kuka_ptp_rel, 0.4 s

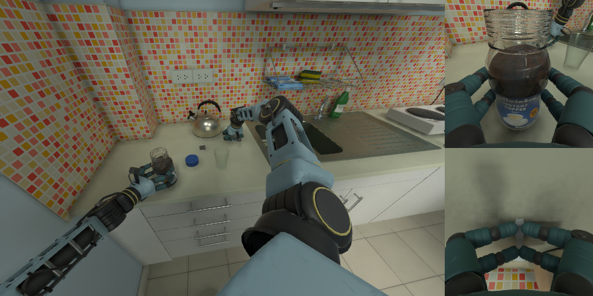R joints -63 116 15 50 -49 39 99, 496 -707 3, 33 -26 -91, 64 77 0, 3, tips 18 -8 109, 19 10 109, -19 7 109, -19 -7 109. L joints 72 -1 -98 61 14 11 151, 536 -262 77, 26 -95 -17, -96 -26 0, 71, tips 19 43 131, 19 -44 131, -19 -40 131, -19 39 131. Torso joints 698. Camera 104 -72 511, 46 -64 -62, -81 -59 0

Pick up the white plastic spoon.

R: PTP_REL {A1 8.59, A2 -2.72, A3 -4.83, A4 7.62, A5 -7.69, A6 -0.76, A7 5.64}
R: GRIP(0.5)
R: SET_thumb({thumb_x 0.1, thumb_y 0.3, thumb_z -2.0})
R: SET_index({index_x 0.0, index_y -0.8, index_z -2.5})
R: SET_middle({middle_x 0.0, middle_y -0.3, middle_z -2.2})
R: SET_ring({ring_x 0.0, ring_y 0.3, ring_z -2.2})
L: PTP_REL {A1 -0.10, A2 0.13, A3 0.10, A4 0.23, A5 -0.05, A6 -0.11, A7 -0.13}
L: GRIP(56.0)
